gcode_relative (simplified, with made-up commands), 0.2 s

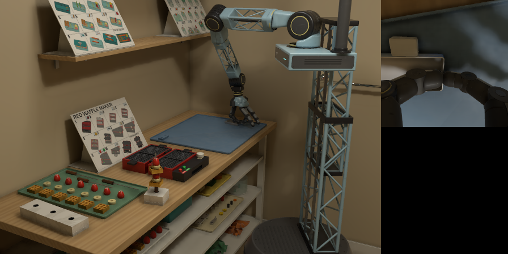R 299 -490 18, -9 8 -99, -76 64 12, 0, tips 0 -14 158, 30 116 163, 0 6 160, -30 114 165. Camera 612 2224 825, 0 -96 -29, -100 0 0

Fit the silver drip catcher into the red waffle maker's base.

G91 G1 X12.5 Y14.7 Z0.1
M100 (thumb) 0.0 2.0 -0.5
M100 (index) 0.0 -3.4 2.3
M100 (middle) 0.0 -2.6 -1.4
M100 (ring) 0.0 -2.7 1.9
